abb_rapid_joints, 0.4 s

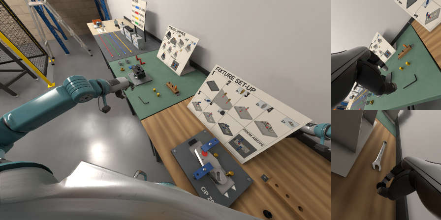R joints 30 42 1 64 65 -68 -53, 523 -490 52, 6 -4 -100, 87 49 4, 3, tips 15 34 124, 16 60 125, 6 44 69. L joints 7 65 -9 129 38 -49 17, 468 310 191, 41 7 -91, -83 45 -34, 24, tips 15 -20 124, 15 -74 125, 6 -44 74. Torso joints 404. Base. Camera 113 20 574, 60 16 -78, 26 -97 0
T_ROB_R: MoveAbsJ [29.7,42.5,0.7,63.7,64.8,-67.7,-52.7], vmax, fine, tool0;
T_ROB_R: g_MoveTo 3.1;
T_ROB_R: Set_thumb [14.8,34.1,124.0];
T_ROB_R: Set_index [16.0,60.4,125.3];
T_ROB_R: Set_middle [6.4,43.8,68.6];
T_ROB_L: MoveAbsJ [6.6,64.9,-9.3,129.1,38.1,-48.8,17.1], vmax, fine, tool0;
T_ROB_L: g_MoveTo 23.7;
T_ROB_L: Set_thumb [14.9,-19.8,123.9];
T_ROB_L: Set_index [15.0,-73.5,125.0];
T_ROB_L: Set_middle [6.2,-43.6,73.9];
Set_torso [404.0];
Set_base [0.0,0.0,0.0];

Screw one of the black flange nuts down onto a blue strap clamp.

T_ROB_R: MoveAbsJ [8.6,45.6,13.0,89.6,64.1,-58.7,-48.0], vmax, fine, tool0;
T_ROB_R: g_MoveTo 0.0;
T_ROB_R: Set_thumb [16.3,48.7,119.0];
T_ROB_R: Set_index [18.5,45.6,120.4];
T_ROB_R: Set_middle [6.4,43.9,64.2];
T_ROB_L: MoveAbsJ [6.6,64.9,-9.3,129.1,38.1,-48.9,17.1], vmax, fine, tool0;
T_ROB_L: g_MoveTo 23.9;
T_ROB_L: Set_thumb [14.7,-19.6,123.9];
T_ROB_L: Set_index [14.9,-73.4,125.0];
T_ROB_L: Set_middle [6.2,-43.6,73.4];
Set_base [0.0,0.1,0.0];
